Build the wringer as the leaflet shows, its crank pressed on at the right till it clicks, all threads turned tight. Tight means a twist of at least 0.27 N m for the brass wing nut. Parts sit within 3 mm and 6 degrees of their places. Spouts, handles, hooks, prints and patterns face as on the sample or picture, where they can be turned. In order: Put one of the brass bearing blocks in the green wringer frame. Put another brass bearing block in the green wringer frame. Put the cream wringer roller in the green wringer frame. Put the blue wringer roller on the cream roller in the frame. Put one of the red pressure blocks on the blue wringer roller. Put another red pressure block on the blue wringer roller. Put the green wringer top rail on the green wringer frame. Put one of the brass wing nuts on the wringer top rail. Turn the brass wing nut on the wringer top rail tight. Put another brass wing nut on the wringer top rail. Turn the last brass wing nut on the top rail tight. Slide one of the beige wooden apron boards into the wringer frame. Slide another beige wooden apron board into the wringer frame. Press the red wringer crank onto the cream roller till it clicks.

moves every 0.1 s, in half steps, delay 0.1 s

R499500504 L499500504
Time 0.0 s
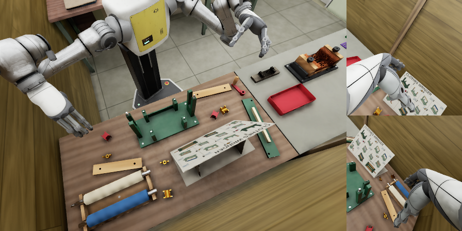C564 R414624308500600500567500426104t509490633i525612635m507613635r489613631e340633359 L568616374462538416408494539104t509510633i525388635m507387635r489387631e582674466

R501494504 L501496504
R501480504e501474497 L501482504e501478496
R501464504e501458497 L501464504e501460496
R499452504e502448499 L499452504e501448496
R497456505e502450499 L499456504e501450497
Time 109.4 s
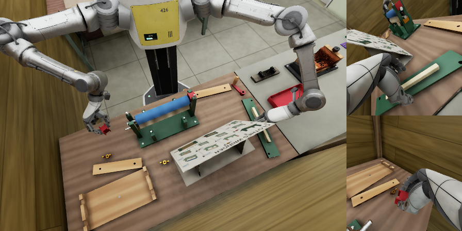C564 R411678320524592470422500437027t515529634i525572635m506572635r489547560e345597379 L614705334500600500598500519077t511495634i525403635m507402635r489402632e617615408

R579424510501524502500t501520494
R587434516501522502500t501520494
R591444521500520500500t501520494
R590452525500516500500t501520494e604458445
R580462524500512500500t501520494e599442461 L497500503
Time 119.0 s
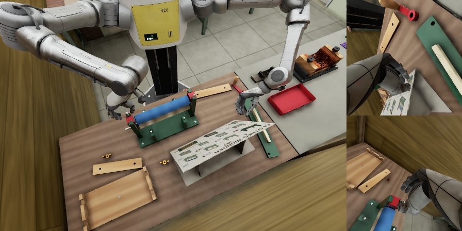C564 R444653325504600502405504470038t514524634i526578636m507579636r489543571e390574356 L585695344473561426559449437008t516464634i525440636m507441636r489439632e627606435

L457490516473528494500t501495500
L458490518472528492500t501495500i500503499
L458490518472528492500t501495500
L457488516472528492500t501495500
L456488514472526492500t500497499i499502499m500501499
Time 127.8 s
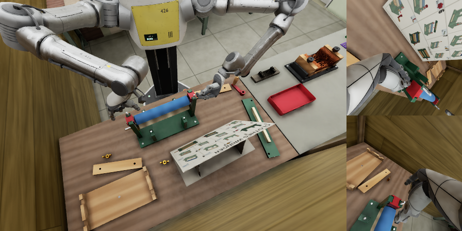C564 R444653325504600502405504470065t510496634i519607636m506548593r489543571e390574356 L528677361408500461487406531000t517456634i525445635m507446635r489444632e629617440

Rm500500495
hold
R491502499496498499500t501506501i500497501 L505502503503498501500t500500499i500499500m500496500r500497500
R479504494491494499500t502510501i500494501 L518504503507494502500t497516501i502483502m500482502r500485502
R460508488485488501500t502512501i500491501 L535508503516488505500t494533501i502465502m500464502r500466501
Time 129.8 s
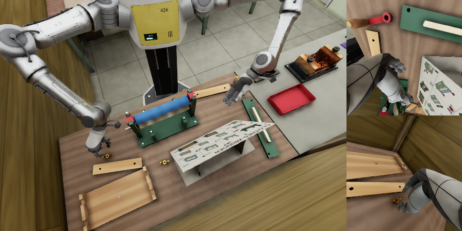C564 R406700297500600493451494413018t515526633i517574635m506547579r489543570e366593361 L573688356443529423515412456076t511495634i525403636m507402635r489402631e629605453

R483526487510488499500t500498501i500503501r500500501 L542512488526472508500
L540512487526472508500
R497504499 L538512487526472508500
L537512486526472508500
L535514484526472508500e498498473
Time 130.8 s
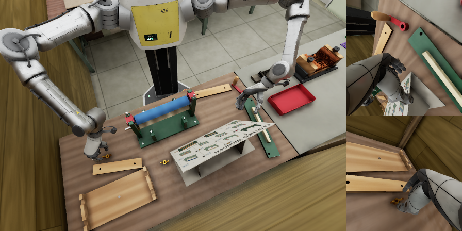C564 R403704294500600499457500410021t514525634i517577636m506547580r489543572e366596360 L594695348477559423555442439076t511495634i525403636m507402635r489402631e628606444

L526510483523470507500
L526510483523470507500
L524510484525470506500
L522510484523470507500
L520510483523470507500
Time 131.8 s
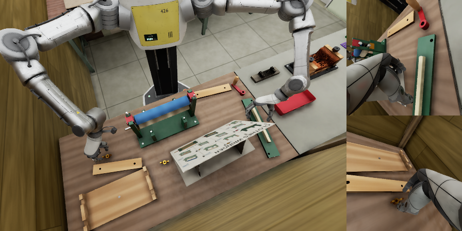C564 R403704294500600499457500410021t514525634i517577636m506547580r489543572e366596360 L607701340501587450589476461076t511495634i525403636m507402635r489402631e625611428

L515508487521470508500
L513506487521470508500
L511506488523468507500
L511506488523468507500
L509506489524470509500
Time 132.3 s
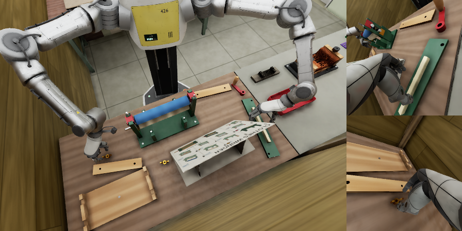C564 R403704294500600499457500410021t514525634i517577636m506547580r489543572e366596360 L611703337506595470598489483076t511495634i525403636m507402635r489402631e623614420

L507504489522470510500
L506504492521470508500
L506502494521470508500
L504502494521472508500
L503502495519476506500
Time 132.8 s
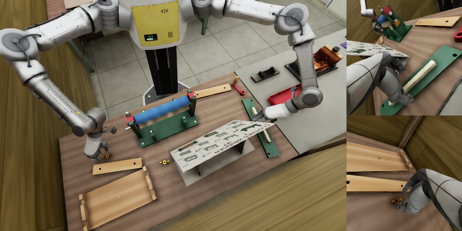C564 R403704294500600499457500410021t514525634i517577636m506547580r489543572e366596360 L613704335502600492600498509076t511495634i525403636m507402635r489402631e620617413

L501502497512482504500
L500500500507490502500
Le494496487
hold
L498500501
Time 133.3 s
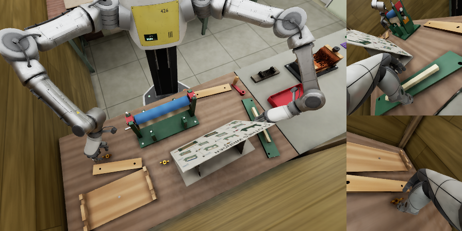C564 R403704294500600499457500410021t514525634i517577636m506547580r489543572e366595360 L614704335500600500598500519076t511495634i525403636m507402635r489402631e618619410

R499502503
hold
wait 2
L499512503
L499526503
L499540503
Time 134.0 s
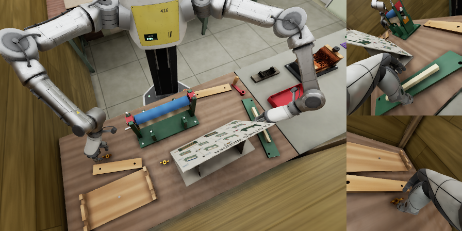C564 R403704294500600499457500410021t514525634i517577636m506547580r489543572e366595360 L614705335500600500598500519076t511495634i525403636m507402635r489402631e618619410

L499544503
L499542503
L498532501
L498520501
hold
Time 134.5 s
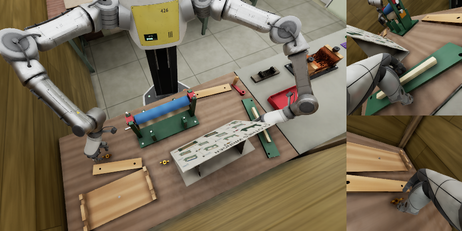C564 R404704294500600500457500410021t514525634i517577636m506547580r489543572e366595360 L614715335500600500598500519076t511495634i525403636m507402635r489402631e617626408

hold
Lt500501500i500501500m500502500r500502500
Lt500497500i500504500m500505500r500505500
hold
Li500504500m500505500r500505500
Lt500498500i500504500m500505500r500505500
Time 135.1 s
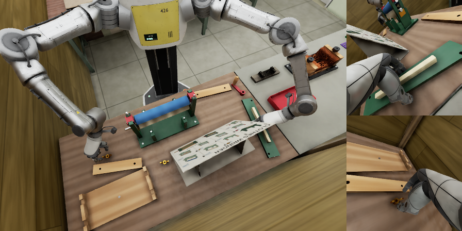C564 R403704294500600499457500410021t514525634i517577636m506547580r489543572e366595360 L614716334500600500598500519071t511493634i525406636m507407635r489406631e617627407

Lt500498500i500504500m500505500r500505500
Lt500497500i500504500m499500500r500505500
Li500504500m500499500r500505500
Lt501497500i500505500r500501500
Lt501497500i500505500r500499500
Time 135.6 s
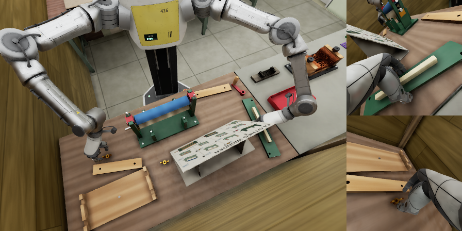C564 R403704294500600499457500410021t514525634i517577636m506547580r489543572e366595360 L614716334500600500598500519063t512490634i525412636m506410635r489413631e617626407

Lt500501500i500500499r500501500
Lt501485499i500508499m500505499r500502500
Lt502468494i499517497m500510498r500505499
Lt504457489i498524495m500512497r500507499
Lt503459489m500510498
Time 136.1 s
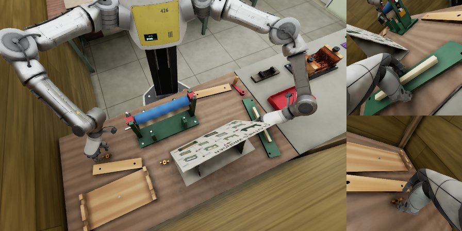C564 R404704294500600500457500410021t514525634i517577636m506547580r489543572e366595360 L614716334500600500598500519056t513486634i525414635m507413634r489414631e617627407

L497498503t504457488i498528494m499514498
L497496503t504458488
L497488503t504457488
L499478503t504457487m500513497r500507499
L498464501t504456487
L496456501t504456487m500512497
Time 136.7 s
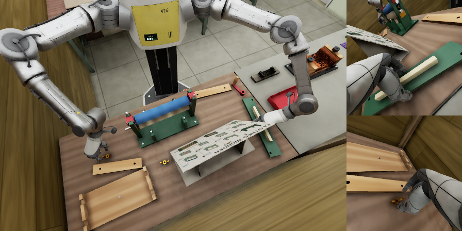C564 R404704294500600500457500410021t514525634i517577636m506547580r489543572e366595360 L614714335500600500598500519056t513486634i525415635m506414635r489414631e617625408

L496456501t503456488
L499466503t503457488
L499480503t503456487
L499492503t503456487
Lt503456487
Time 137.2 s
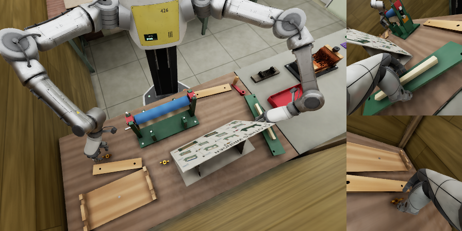C564 R403704294500600499457500410021t514525634i517577636m506547580r489543572e366595360 L614706335500600500598500519056t512486634i525415635m507414635r489414631e618620410

Lt503456487
Lt503456487
Lt503456487
Lt503456488
Lt503456488
Lt503456487
Lt503456487
Lt503456487
Lt503456487
L499488503t503456487
L502472506500504500500t503456488
L507446508500508500500t503456488
L510420511500512500500t502456487
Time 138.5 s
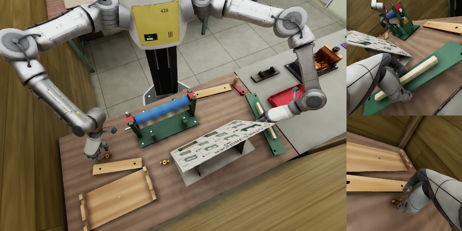C564 R404704294500600500457500410021t514525634i517577636m506547580r489543572e366595360 L614704335500600500598500518056t513486634i525415635m507414635r489414631e619618410

L513398513500514500500t502456487
L515386514500516500500t502456487
L513382515500518500500t502456488e494444500
L505382515502520499500t502456487
L497382516502520499500t502456487
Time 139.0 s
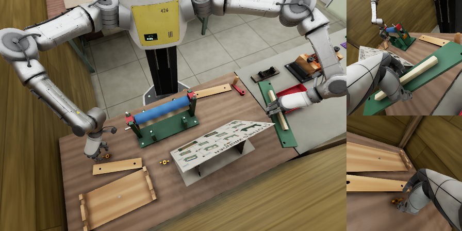C564 R404704294500600500457500410021t514525634i517577636m506547580r489543572e366595360 L618676338500600500600500504056t513486634i525415635m507414635r489414631e619606414

L487382517502522499500t502456487
L477384518502524499500t502456487
L464386518500524500500t502456488
L451392516500526500500t502456488
L435398515502528499500t502456487
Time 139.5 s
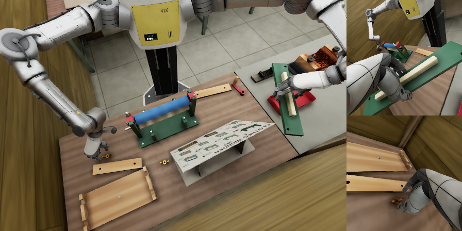C564 R404704294500600500457500410021t514525634i517577636m506547580r489543572e366595360 L613648342501600500599499484056t513486634i525415635m507414635r489414631e618593416

L423408515503530501500t502456487e477452487
L410420513503530501500t502456487
L401434512502528499500t502456488
L392448510500528500500t502456488
L387462510501528502500t502456487
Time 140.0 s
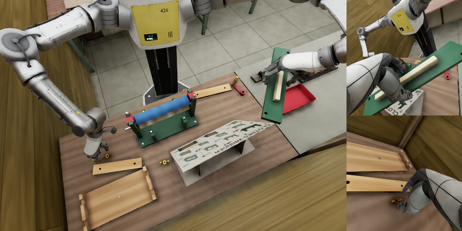C564 R403704294500600500457500410021t514525634i517577636m506547580r489543572e366595360 L593628345501600500591499460056t513486634i525415635m507414635r489414631e614582415

L382474507501528502500t502456487
L382486505503526501500t501456487
L379494504501524502500t501456488e465486452
L379502504501524502500t501456488e460484450
L381510503501522502500t501456487e457488445
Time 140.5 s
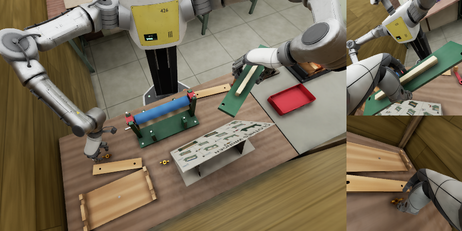C564 R403704294500600500457500410021t514525634i517577636m506547580r489543572e366595360 L563623346501600500580499439056t512486634i525415635m507414635r489414631e608578408

L382518501500522500500t501456487e453496440
L384524498501522502500t501456487e448500437
L384528498501522502500t501456488
L386532498501520502500t501456488
L387538497499520503500t501456487
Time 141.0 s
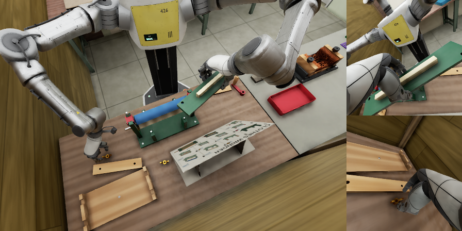C564 R403704294500600500457500410021t514525634i517577636m506547580r489543572e366595360 L534628345502600501566500425056t512486634i525415635m507414635r489414631e596576394

L389542496499518503500t501456487
L391546496498518501500t501456487m500513497
L393548495500518500500t501456488e418518436
L395552495501518502500t501456487e412522438
L396554492499518503500t501456487r501507499
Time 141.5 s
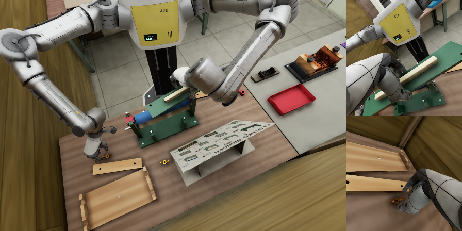C564 R403704294500600500457500410021t514525634i517577636m506547580r489543572e366595360 L506640344502600501553500415056t512486634i525415635m507415635r489414631e579580378

L401556493499518503500t501456487
L407554493498516501500t501456487
L422546494498514501500t501456487r500507499
L444534497499510503500t501456487
L468520500499506503500t501456487
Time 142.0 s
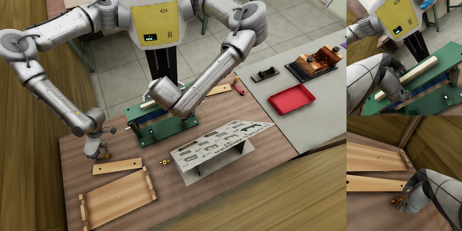C564 R403704294501600500457500410021t514525634i517577636m506547580r489543572e366595360 L483653341502600501540500408056t512487634i525415635m507415635r489414631e557587366

L488510502t501456487
Lt501456487
Lt501456488
Lt501456488
Lt501456487
Lt501456487
Lt501456487
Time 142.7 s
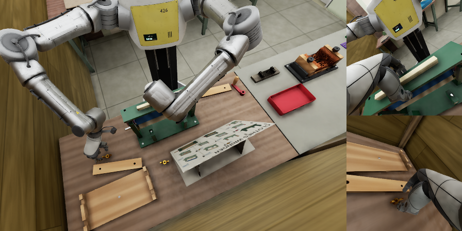C564 R403704294501600500457500410021t514525634i517577636m506547580r489543572e366595360 L480655341501600500538500408056t512486634i525415635m507415635r489414631e553590365

L501498504t501456487
Lt501456487
Lt501456487
Lt501456487
Lt501456487
L506500504t501456487
Lt501456487
Lt500456487
Lt500456487
Lt500456487
Lt500456487
L503504503t500456487
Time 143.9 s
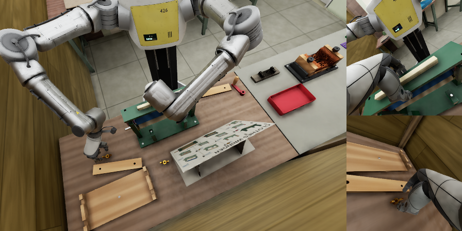C564 R403704294501600500457500410021t514525634i517577636m506547580r489543572e366595360 L480655341501600500538500408056t512487634i525415635m507415635r489414631e554590365

L501512504t500456487
L501516504t500456487
L501514504t500456487
L503512503t500456487
L503512503t500456487
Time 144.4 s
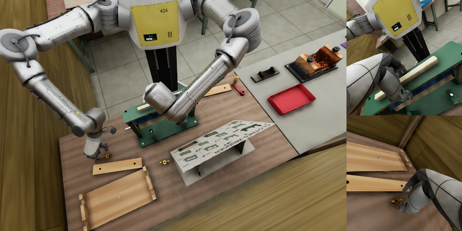C564 R403704294501600500457500410021t514525634i517577636m506547580r489543572e366595360 L480658341501600500538500408056t512487634i525415635m507415635r489415631e554591364

L503512503t500456487i498526494
L503512503499500498500t500456487
Lt501456487
Lt500456488
Lt500456488
